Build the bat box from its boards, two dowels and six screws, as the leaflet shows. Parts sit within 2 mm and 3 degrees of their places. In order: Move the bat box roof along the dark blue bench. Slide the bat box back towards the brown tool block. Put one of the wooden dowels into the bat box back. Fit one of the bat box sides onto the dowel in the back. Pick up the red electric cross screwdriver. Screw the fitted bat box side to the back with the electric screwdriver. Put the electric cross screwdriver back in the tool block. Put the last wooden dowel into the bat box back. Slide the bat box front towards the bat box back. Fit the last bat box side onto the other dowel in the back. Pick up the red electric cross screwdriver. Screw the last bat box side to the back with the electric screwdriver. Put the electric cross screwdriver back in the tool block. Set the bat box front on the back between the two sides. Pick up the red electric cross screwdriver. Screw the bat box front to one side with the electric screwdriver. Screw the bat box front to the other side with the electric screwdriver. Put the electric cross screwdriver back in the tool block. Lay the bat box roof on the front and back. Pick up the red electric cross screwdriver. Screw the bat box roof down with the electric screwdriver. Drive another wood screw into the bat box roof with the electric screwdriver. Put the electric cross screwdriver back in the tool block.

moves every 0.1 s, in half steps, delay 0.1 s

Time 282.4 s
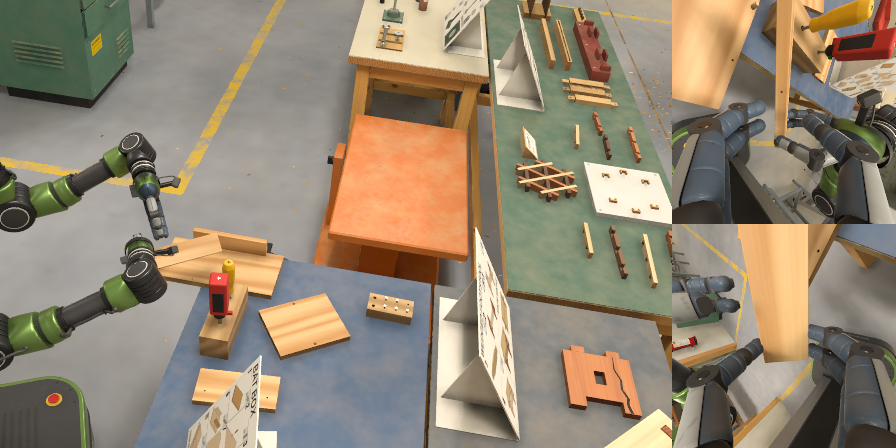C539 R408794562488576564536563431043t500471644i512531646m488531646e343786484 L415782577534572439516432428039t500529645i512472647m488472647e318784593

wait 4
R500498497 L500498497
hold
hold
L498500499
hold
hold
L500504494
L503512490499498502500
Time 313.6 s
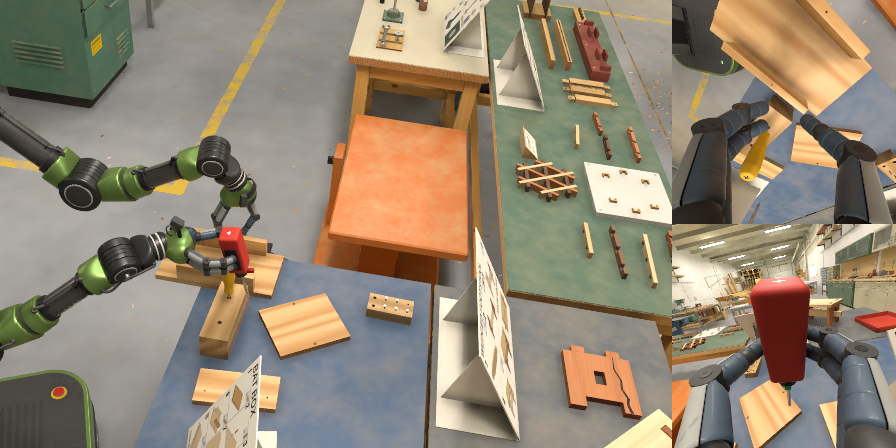C539 R469745527599499486486509401035t500474644i512527647m488526646e339787492 L462780585491599491591512541034t500527645i512475646m488475647e371755590

B532548500
B535552500
B537556500
B538559500
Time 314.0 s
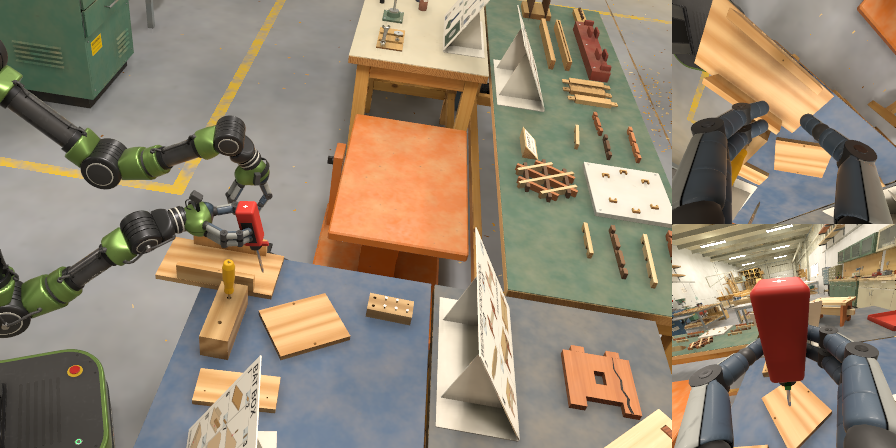C539 R475745551599499486486509401035t500474644i512527647m488526646e345787516 L469780609491599490591513541034t500527645i512475646m488475647e378755614

B540560501
B540560501
B539558500
B536556500
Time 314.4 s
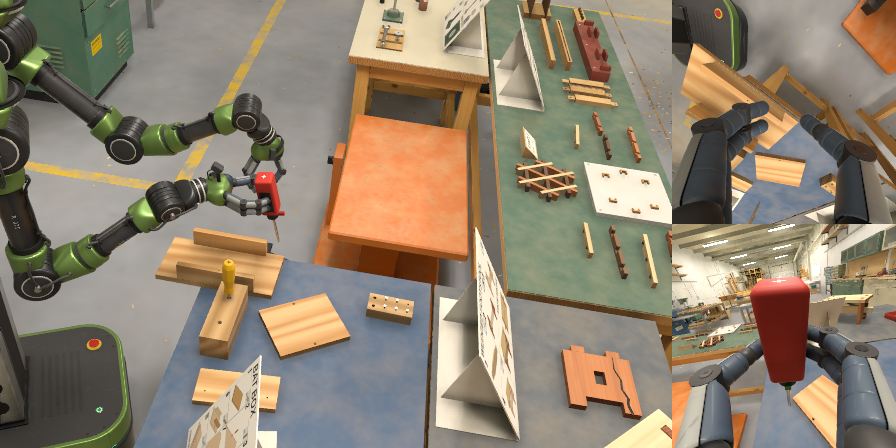C539 R483745580599499486486509401035t500474644i512527647m488526646e352787545 L476780638491599490591513541034t500527645i512475646m488475647e385755643

B533551500
B529545500
B525538500
R497498495 B520531500
